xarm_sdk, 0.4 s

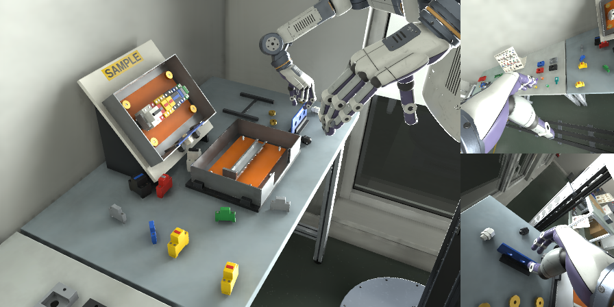R 346 -446 93, -3 2 -100, -86 50 4, 24, tips 15 27 125, 24 66 125, 6 66 126, -10 40 66, -21 39 60. L 414 333 514, 0 0 -100, -100 0 0, 96, tips 15 12 123, 21 -106 124, 4 -106 125, -13 -107 122, -28 -104 102. Base. Camera 624 859 837, -3 -81 -59, -100 3 0
right.set_servo_cartesian([346.0, -446.2, 93.3, 177.6, 0.2, -120.2])
right.set_gripper_position(215)
right.move_thumb(15.2, 26.9, 124.7)
right.move_index(23.9, 66.1, 125.5)
right.move_middle(5.8, 66.3, 125.6)
right.move_ring(-9.9, 40.4, 66.2)
right.move_little(-21.5, 39.4, 59.8)
left.set_servo_cartesian([414.3, 333.5, 513.6, 180.0, 0.0, -90.0])
left.set_gripper_position(850)
left.move_thumb(15.0, 12.0, 123.1)
left.move_index(21.1, -105.6, 124.2)
left.move_middle(4.0, -106.2, 125.3)
left.move_ring(-12.6, -106.9, 121.5)
left.move_little(-28.1, -104.4, 102.2)
base.move(0.0, 0.0, 0.0)

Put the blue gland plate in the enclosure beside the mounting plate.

right.set_servo_cartesian([346.8, -451.6, 77.3, 177.4, 0.6, -120.2])
right.set_gripper_position(217)
right.move_thumb(15.3, 27.0, 124.8)
right.move_index(24.1, 66.2, 125.7)
right.move_middle(5.8, 65.7, 125.5)
right.move_ring(-9.8, 40.5, 65.8)
right.move_little(-21.2, 39.4, 59.9)
left.set_servo_cartesian([414.1, 333.3, 513.8, 180.0, 0.0, -90.0])
